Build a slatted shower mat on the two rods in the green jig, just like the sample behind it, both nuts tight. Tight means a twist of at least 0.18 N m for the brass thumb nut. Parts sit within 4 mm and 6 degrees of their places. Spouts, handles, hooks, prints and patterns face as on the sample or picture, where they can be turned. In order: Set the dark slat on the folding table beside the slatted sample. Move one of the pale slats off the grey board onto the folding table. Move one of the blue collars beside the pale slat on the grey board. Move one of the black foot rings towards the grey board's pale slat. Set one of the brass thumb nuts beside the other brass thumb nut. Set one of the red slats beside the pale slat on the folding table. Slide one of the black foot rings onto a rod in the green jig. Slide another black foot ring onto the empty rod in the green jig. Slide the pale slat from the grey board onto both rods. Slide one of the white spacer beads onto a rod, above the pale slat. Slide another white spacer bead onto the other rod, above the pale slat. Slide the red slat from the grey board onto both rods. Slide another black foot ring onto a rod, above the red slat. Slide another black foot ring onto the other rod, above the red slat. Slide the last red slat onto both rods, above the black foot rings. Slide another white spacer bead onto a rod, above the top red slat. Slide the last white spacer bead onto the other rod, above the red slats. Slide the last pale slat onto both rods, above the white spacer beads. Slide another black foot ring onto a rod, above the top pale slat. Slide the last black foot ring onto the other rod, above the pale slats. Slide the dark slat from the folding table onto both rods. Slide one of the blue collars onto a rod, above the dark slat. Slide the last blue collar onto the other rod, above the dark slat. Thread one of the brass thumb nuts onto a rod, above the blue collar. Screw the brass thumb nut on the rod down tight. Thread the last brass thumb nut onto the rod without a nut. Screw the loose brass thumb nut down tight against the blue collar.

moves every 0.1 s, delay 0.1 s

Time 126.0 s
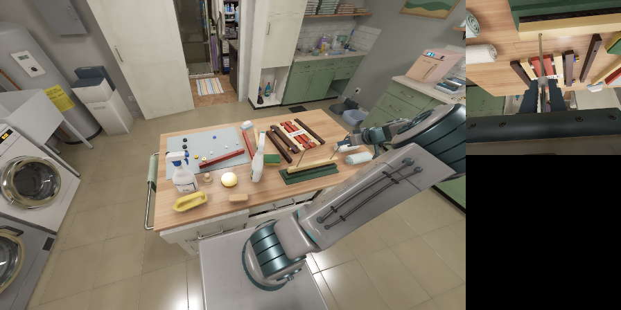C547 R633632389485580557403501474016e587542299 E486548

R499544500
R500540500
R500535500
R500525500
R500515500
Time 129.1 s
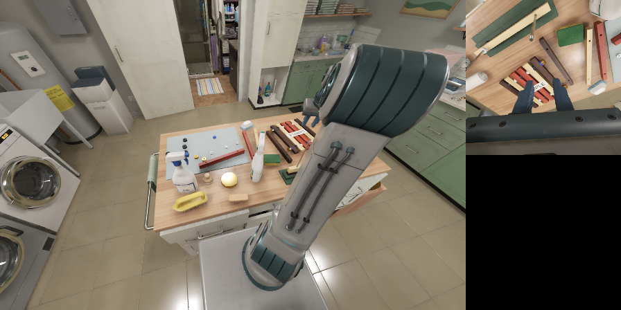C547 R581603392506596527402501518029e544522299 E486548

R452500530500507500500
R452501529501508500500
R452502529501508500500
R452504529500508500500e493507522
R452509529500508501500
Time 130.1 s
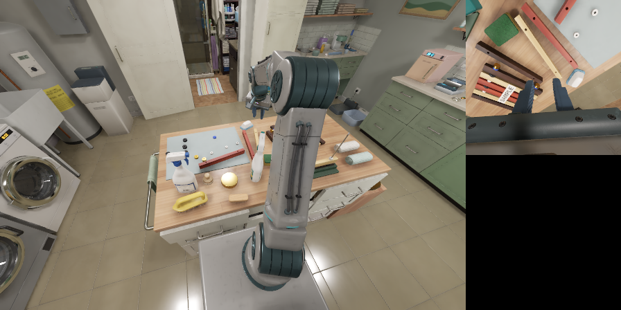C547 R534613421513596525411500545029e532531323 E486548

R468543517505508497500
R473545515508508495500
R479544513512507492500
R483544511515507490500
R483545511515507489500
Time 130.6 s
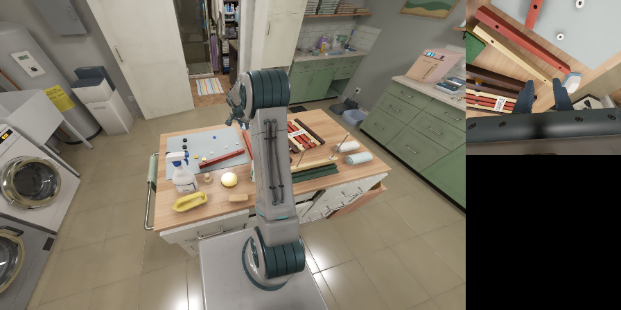C547 R517638431526590535419500559029e517540335 E486548

R482545511512507491500
R482544510508507494500e457535516
R485538507505506496500
R490528505502504498500
R494516503
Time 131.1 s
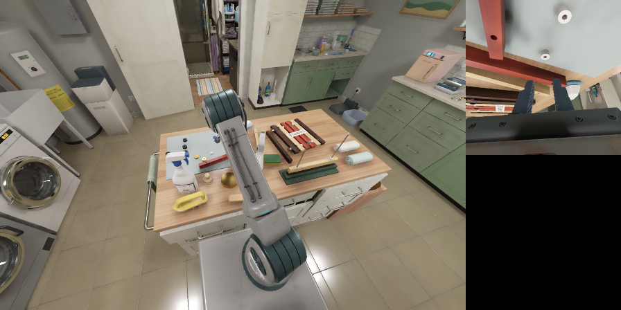C547 R508660436541580544427500568029e494556342 E486548

R498506501500501500500
hold
hold
hold
R502508501
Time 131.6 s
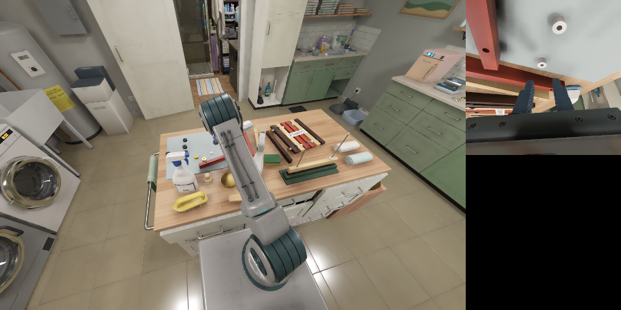C547 R506663436542580544428500569029e491560344 E486548

R504517503
R504522504
R504521504
R503518503
R503514503
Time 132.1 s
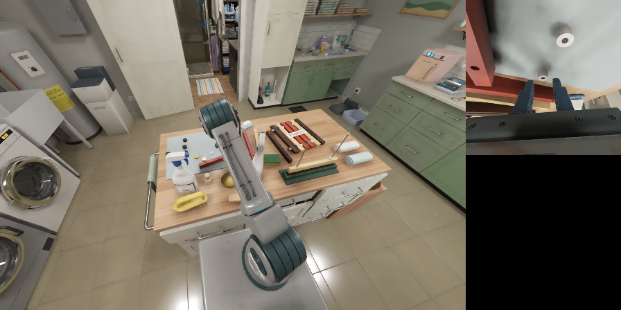C547 R508671438542580544428500569029e490565347 E486548

R502508501
R501503500
hold
R500500500
R500499500500500500480
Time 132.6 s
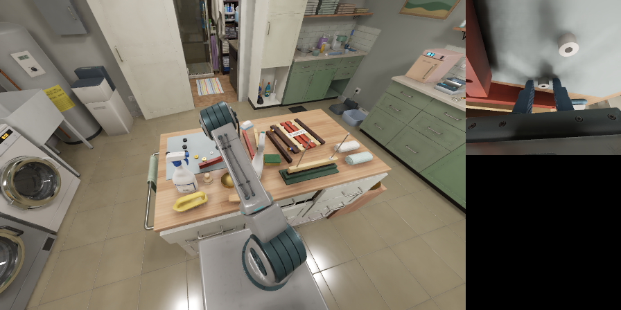C547 R509675439542580544428500569029e489568349 E486548

hold
R500500500
hold
R500498500
R500488500
R500477500500499501500
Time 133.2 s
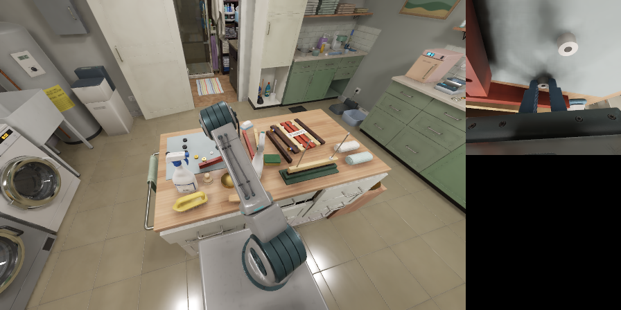C547 R509674439542580544428500569016e489568349 E486548

R500464499498496502500
R500457498495492504500
R501458496491490506500
R503464491489489508500
R507465486487488509500
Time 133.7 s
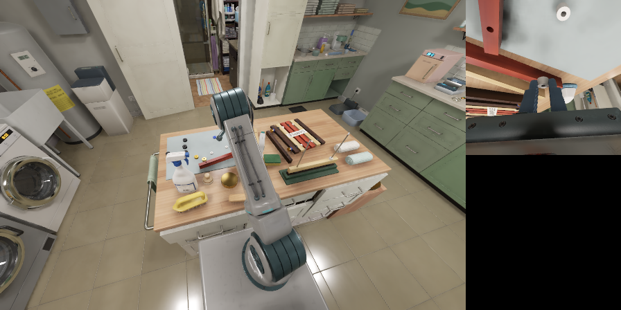C547 R509656438533584542421501562016e501554344 E486548

R511463480487488508500
R515460475488488507500
R517458473490487506500
R519457472493486503500e533474470
R520457472497485501500
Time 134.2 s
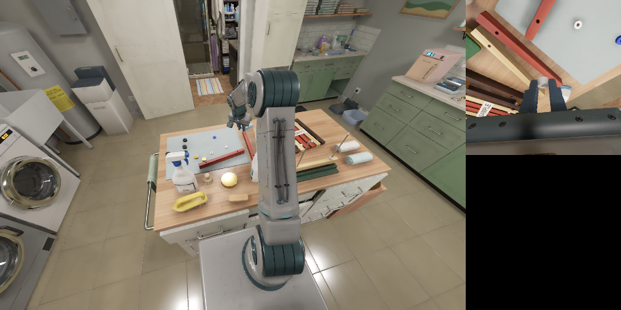C547 R515636427514595528409501542016e524539335 E486548

R520457473499485500500
R521457473499485499500
R524459472499485499500
R528463471499485500500
R534471471499484500500
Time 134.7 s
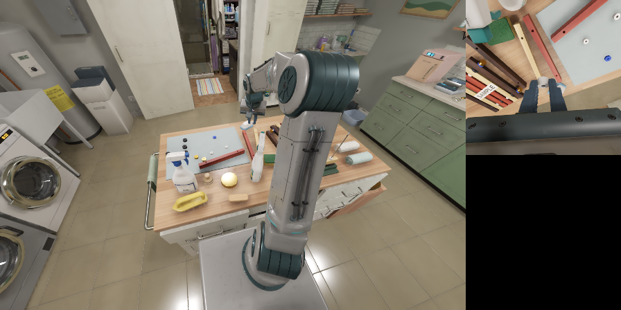C547 R526614412507596528401502516016e534527314 E486548

R539479470499483499500
R543488471500484499500
R546495471501485500500
R546499473504485500500
R544500476508485500500
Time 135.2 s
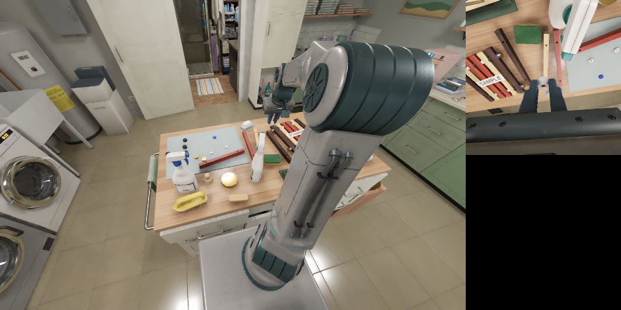C547 R547604396499596529401503487016e537521296 E486548

R540499479512487501500
R537499481514488502500
R537499482515488503500
R536499482514488503500
R537502480511488502500
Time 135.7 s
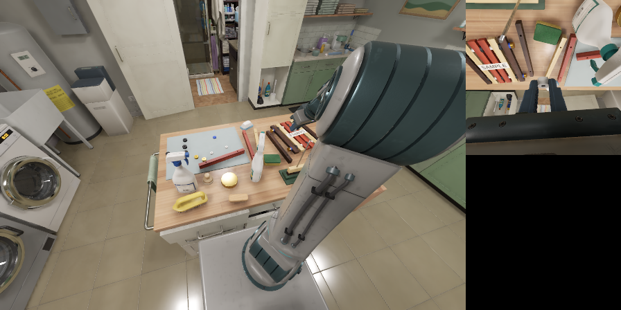C547 R569603384487587547407506465016e537519286 E486548

R535506480507488502500
R524511486504491501500
R512514493
R503509497
R500503499
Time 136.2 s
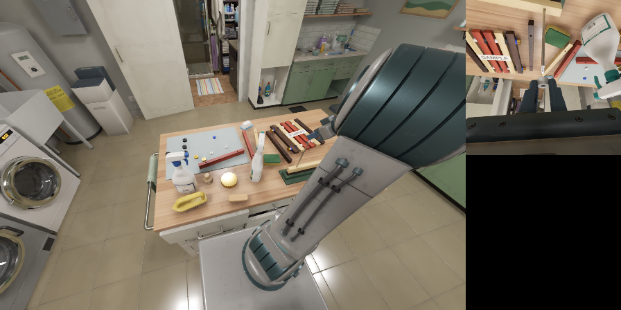C547 R583607376477581554413508451016e543520287 E486548

hold
hold
R499500500500499500500
R499502501
R500504502
R500505501
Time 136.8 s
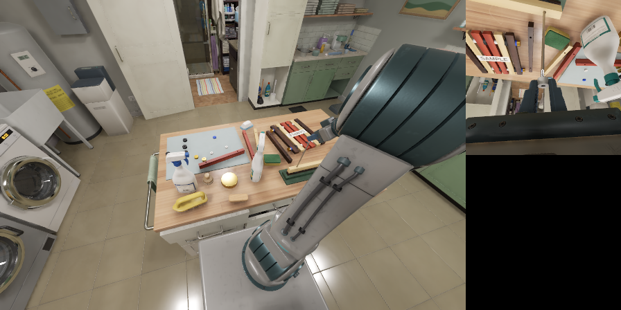C547 R583609376476581554414508450016e544520288 E486548

R500505500
R500505500
R499505500
R499505500
R500505500
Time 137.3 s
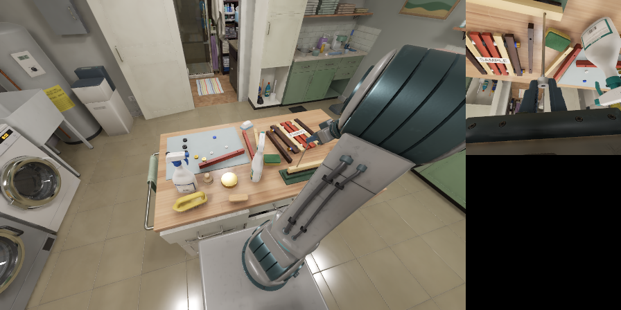C547 R583611376476581554414508450016e546520288 E486548

R500506500
R499506500
hold
hold
hold
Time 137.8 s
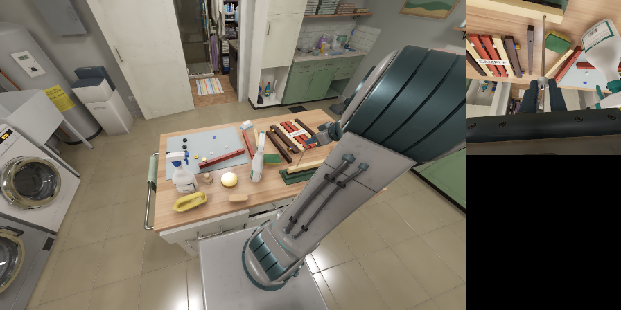C547 R583614376477581554414508450016e547521289 E486548

R500510500499500503500
R500520500498500505500
R500530500498500505500
R500536500499500503500
R500541500500500502500
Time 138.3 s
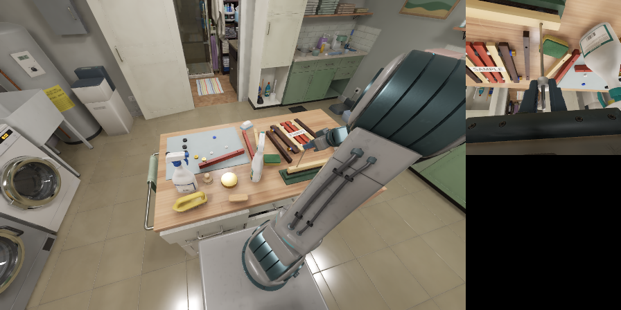C547 R583621376472581552414503450016e552523293 E486548

R500544500
R500545500e531515513
R500544500
R500540499
R500535500
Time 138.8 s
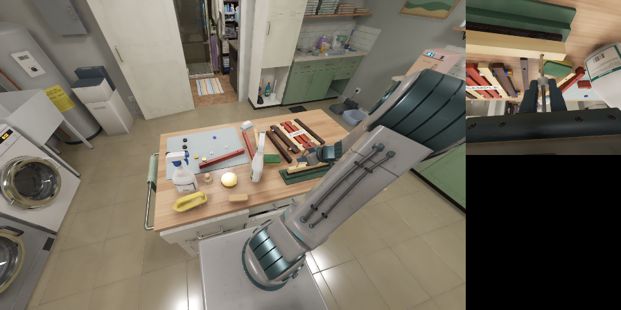C547 R583647376471580552414501450016e567530300 E486548

R500525500
R499516500
R499507499
hold
hold
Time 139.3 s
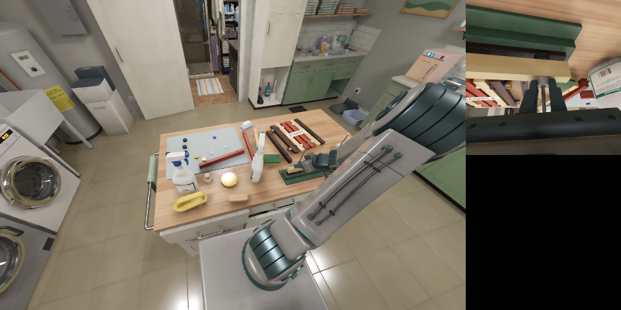C547 R583656376471580552414501450016e576536304 E486548

hold
R500500500500500500514
hold
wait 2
R503498495
R507493486
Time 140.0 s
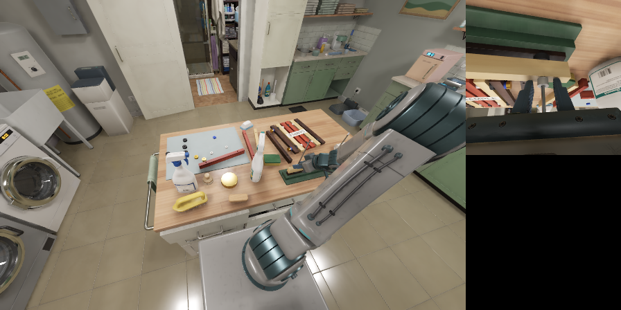C547 R583656376471580552414501450030e576536304 E486548

R509481480499498499500
R506465478499494497500
R500453480499491496500
R497448482498489495500
R496447485498489495500
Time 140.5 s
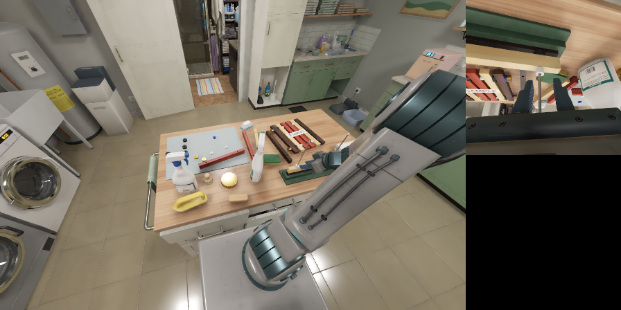C547 R586643367470582549417504444030e565528296 E486548

R495447486498488495500
R491447488498487494500
R485448491498486494500
R475453497498485494500
R466460503497485493500
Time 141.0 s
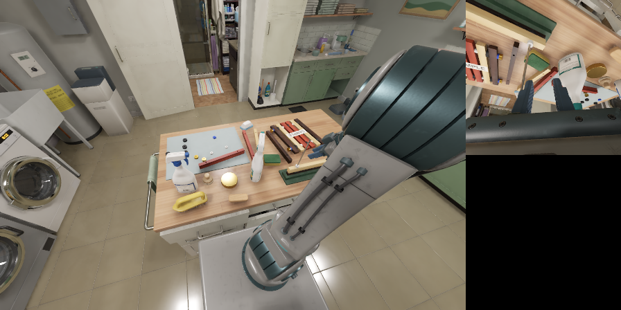C547 R582614360469587539433510426030e544520285 E486548

R458469510497485493500
R453478515498486494500
R451487519498487495500
R451494522498488495500
R450497524499489495500
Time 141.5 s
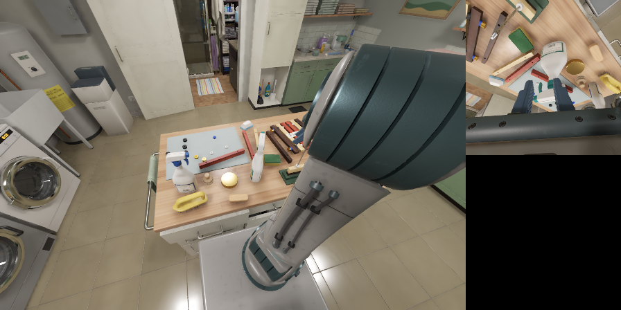C547 R560599365472592527456513411030e530518280 E486548

R450499524499490495500
R450500523499490495500
R451501524499489495500
R451503524498489495500
R451505523498488495500
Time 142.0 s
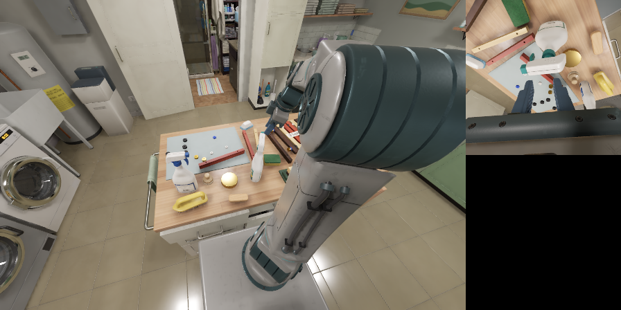C547 R533599378476595519476514404030e531518284 E486548

R451510522499488495500
R452515522499488495500e514509536
R455522520498487495500
R459529519498487495500
R461535516499487494500
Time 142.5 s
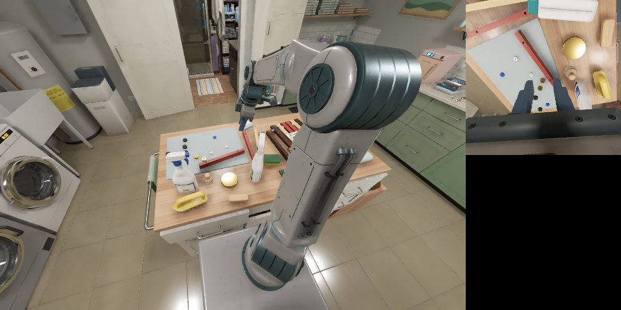C547 R507605390483598511499511401030e537522302 E486548

R465540513499488494500
R471544511499488494500
R476548509498488495500
R478550507498489495500
R480552506499489495500
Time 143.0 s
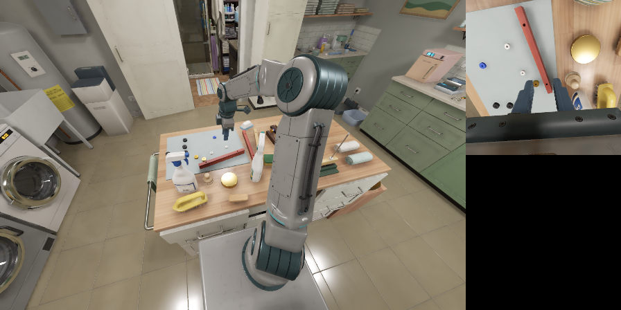C547 R490627397491600504523506403030e534533325 E486548

R482551505499489495500
R484548505499490495500
R486539505499492496500
R489528503500494498500
R494516501500497499500
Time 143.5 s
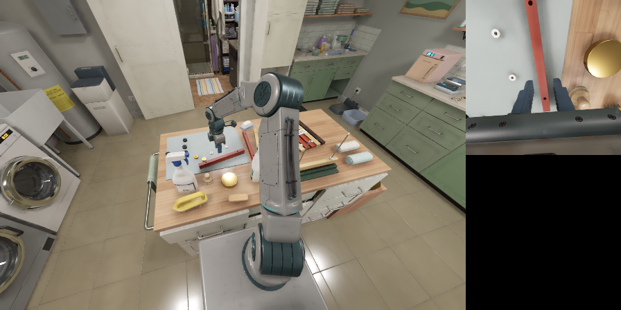C547 R480653400500600501541501409030e526546342 E486548

hold
R500501500
hold
hold
R500507500
R500515500
